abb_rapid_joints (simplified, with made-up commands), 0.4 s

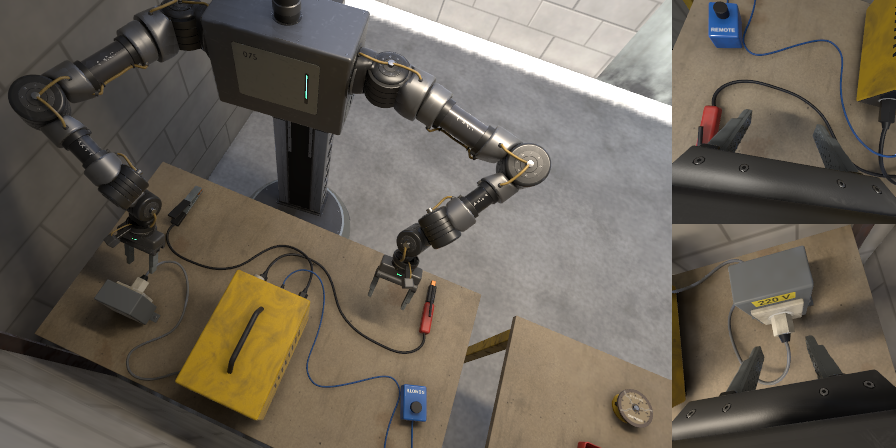R joints 92 31 -121 105 -54 -34 -14, 587 -244 125, 49 -5 -87, -10 -99 0, 59. L joints 82 76 -111 121 -35 -33 -66, 475 433 134, 53 -5 -85, -9 -100 0, 86. Torso joints 838. Base. Camera 836 289 1238, -43 -5 -90, -28 96 9
T_ROB_R: MoveAbsJ [92.1,30.8,-120.9,105.0,-53.7,-34.3,-14.3], v10, fine, tool0;
T_ROB_R: g_MoveTo 59.1;
T_ROB_L: MoveAbsJ [81.8,76.0,-110.8,120.7,-35.3,-32.5,-66.4], v10, fine, tool0;
T_ROB_L: g_MoveTo 86.0;
Set_torso [837.5];
Set_base [0.0,0.0,0.0];

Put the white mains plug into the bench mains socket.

T_ROB_R: MoveAbsJ [97.5,31.2,-121.3,116.1,-61.0,-34.8,-3.0], v150, fine, tool0;
T_ROB_R: g_MoveTo 84.7;
T_ROB_L: MoveAbsJ [84.4,75.7,-114.1,120.7,-34.3,-32.5,-66.1], v40, fine, tool0;
